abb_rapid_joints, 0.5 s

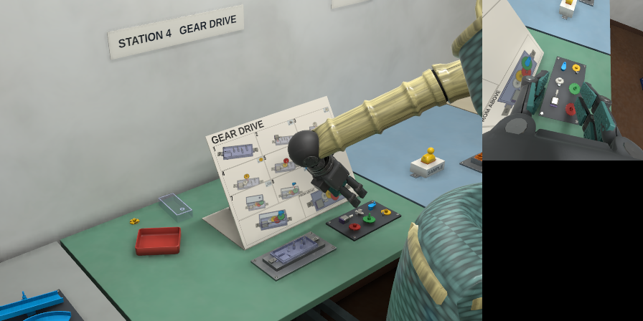R joints 113 14 58 100 84 95 145, 761 -51 99, 28 -60 -75, -91 -42 0, 59. Torso joints 561. Camera -513 490 900, 87 -18 -46, -21 -98 -3
MoveAbsJ [112.8,14.0,57.7,100.0,84.4,95.1,144.9], vmax, fine, tool0;
g_MoveTo 58.9;
Set_torso [560.9];

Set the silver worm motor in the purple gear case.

MoveAbsJ [109.6,12.9,55.8,98.7,82.3,93.0,146.9], vmax, fine, tool0;
g_MoveTo 28.1;
